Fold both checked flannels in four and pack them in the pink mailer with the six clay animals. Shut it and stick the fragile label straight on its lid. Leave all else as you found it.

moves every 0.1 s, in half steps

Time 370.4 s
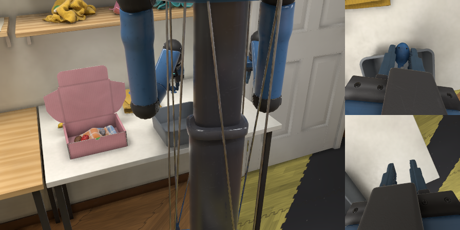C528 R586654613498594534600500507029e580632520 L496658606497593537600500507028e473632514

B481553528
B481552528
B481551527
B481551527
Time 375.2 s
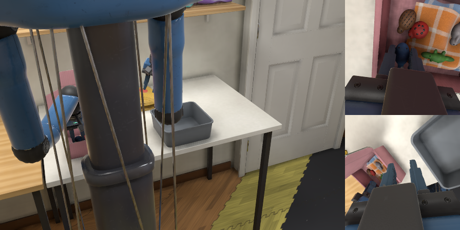C528 R475647583471594518594531487029e497631503 L401687549491597524593500536028e397632456

L498534499
L497530501
L499524502
L500518500
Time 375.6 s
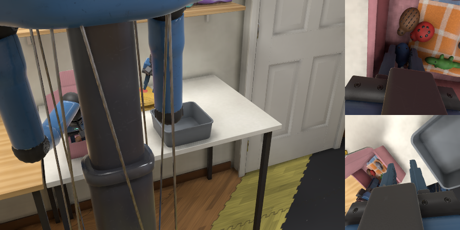C528 R475647583471594518594531487029e497631503 L401693549491597524593500536028e397632456

L501510498
hold
hold
R499496502499504506500
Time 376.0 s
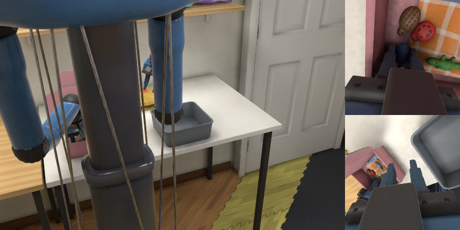C528 R475647583470594518594532486029e497631503 L401694549491597524593500536028e397632456

R497490505497508512500 L501498503502500501503
R494486510497512517500
R493484512497516521500 L502496501500500500506
R491482511497516526500 L504480498
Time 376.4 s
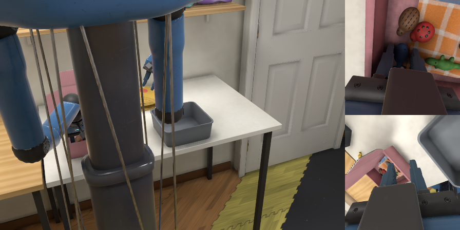C528 R474644585459589519586545476029e497631504 L401693550491597524593500536034e397632456

R491482511497516526500 L506460494
R492482509496516523500 L507438492500502500500
R493484508496516523500 L503420490502504501505
R491484507497516526500 L491416492506510501500
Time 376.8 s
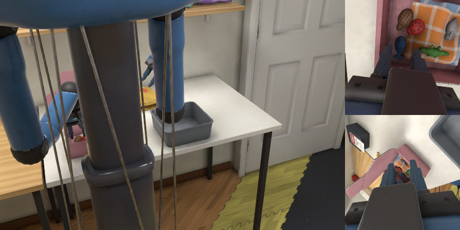C528 R472641587446581522573559464029e498631504 L402678548491596526594500533039e397632454

R491486507495516525500 L477422496510516503503
R491486507487516518500 L465440496510518503500
R491486504480514514500 L455462494510520503500
R491486504477514512500 L438482496511524502500
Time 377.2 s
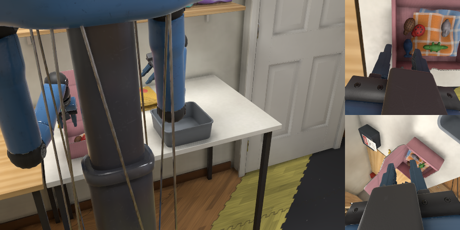C528 R470638589437575520559563449029e499631506 L393667547494593535598499519042e397632450

R491488504477514512500 L424494495511526502503
R488486505477512512500 L410498496511526502500
R489486503477512512500 L401500495512526500500
R489488503477514512500 L397502498512528500500
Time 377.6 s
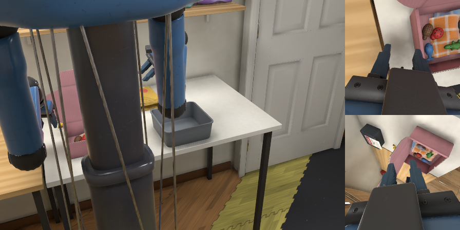C528 R468635589432572513548557433029e500630511 L373667546503590543600498498045e398632447

R489488503477514512500 L402500501511528502503
R489488503477512512500 L418500505509528501500
R491488504476512514500 L438500510509528501500
R491488504478514515500 L460502521509528501500
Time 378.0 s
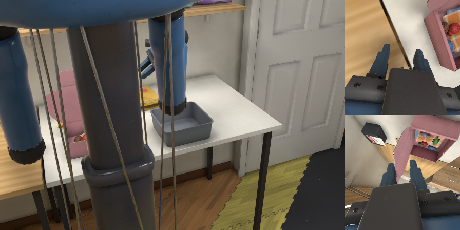C528 R465632590427567508535547419029e500629514 L356667548513586549597499476048e395632454

R489488503479514513500 L477504535507528500500
R489488503477512512500 L485510558505528499500
R487488502477512512500 L484518574505528499500
R487490502477514512500 L484524586505528499500
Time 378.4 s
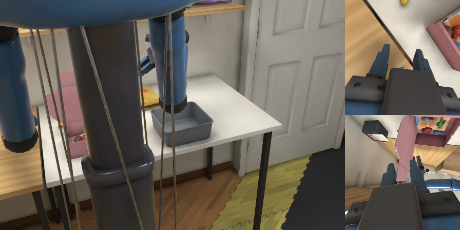C528 R463630591421561504522535409029e500628517 L352670561525584548589499455048e386630467

R487490502477514512500 L485526589506528497500
R488490500477514512500 L488524581506526497500
R488490500477512512500 L495526569505522499500
R489490498478512515500 L513528561502516501500
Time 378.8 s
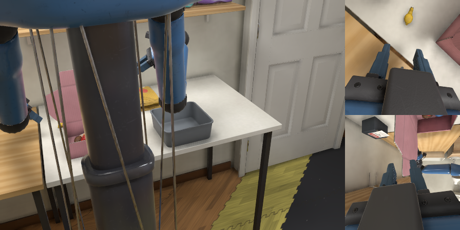C528 R460628591416554502510519402029e500628517 L350676579536581546579500439048e375623484

R488490497479514513500 L530532555500510500500
R489492498480512511500 L543532549500506500500
R489494498482510510500 L547530542499504502500
R491494499483508509500 L544526532501504503500
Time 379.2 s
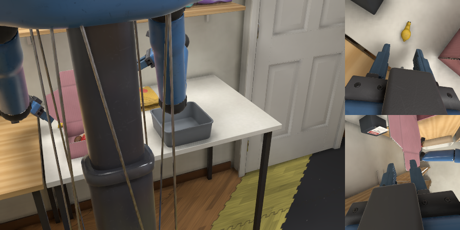C528 R457626591412547502500504400029e500628516 L360683589538582543576500435048e374618494

R494496499489506507500 L535520520
R497498498495504504500 L519510511
hold
R500498500
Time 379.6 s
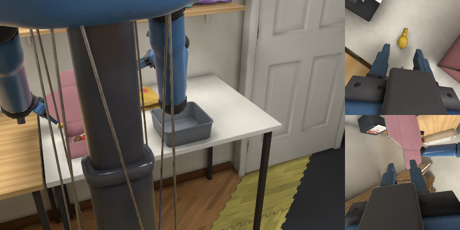C528 R457626591411545502498500400029e500628515 L363685591537582544575501434048e375617496

hold
hold
hold
L505508503
L511516509498502499500
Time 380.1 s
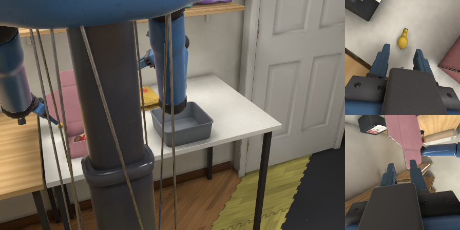C528 R457626591411545502498500400029e500628516 L364687592538582544575500434048e375617496

L516524516
L517528522
L518528520
L515524518500500500497
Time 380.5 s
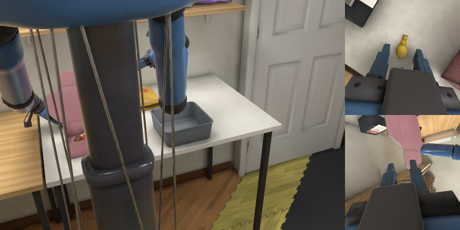C528 R457626591411545502498500400029e500628516 L368693596538582543575499434048e374612503

L513520514500500500497
L508514510
L504508505
L502502501
